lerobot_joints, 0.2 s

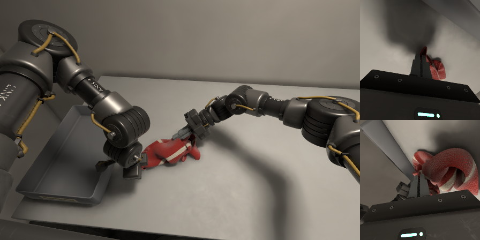R joints 75 11 -101 68 -35 43 -25, 498 76 68, -41 77 -48, -15 -58 -80, 3. L joints 95 17 -127 136 -68 -31 129, 374 198 33, 20 6 -98, 95 24 21, 3. Torso joints 731. Base. Head 8 50. Camera 127 11 622, 64 9 -77, 14 -99 0
{"right_j1.pos": 74.6, "right_j2.pos": 11.1, "right_j3.pos": -101.2, "right_j4.pos": 68.4, "right_j5.pos": -35.4, "right_j6.pos": 42.6, "right_j7.pos": -24.7, "right_grip.pos": 3, "left_j1.pos": 94.6, "left_j2.pos": 17.2, "left_j3.pos": -127.4, "left_j4.pos": 135.7, "left_j5.pos": -68.4, "left_j6.pos": -30.8, "left_j7.pos": 129.0, "left_grip.pos": 3, "t1.pos": 730.8, "forward.pos": 0.0, "left.pos": 0.0, "turn_left.pos": 0.0, "pan.pos": 8.1, "tilt.pos": 49.9}

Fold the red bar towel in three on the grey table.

{"right_j1.pos": 76.4, "right_j2.pos": 14.1, "right_j3.pos": -99.7, "right_j4.pos": 73.8, "right_j5.pos": -35.8, "right_j6.pos": 39.4, "right_j7.pos": -24.0, "right_grip.pos": 0, "left_j1.pos": 98.8, "left_j2.pos": 20.0, "left_j3.pos": -124.5, "left_j4.pos": 138.1, "left_j5.pos": -67.6, "left_j6.pos": -25.2, "left_j7.pos": 118.4, "left_grip.pos": 5, "t1.pos": 730.9, "forward.pos": 0.0, "left.pos": 0.0, "turn_left.pos": 0.0, "pan.pos": 8.1, "tilt.pos": 49.9}
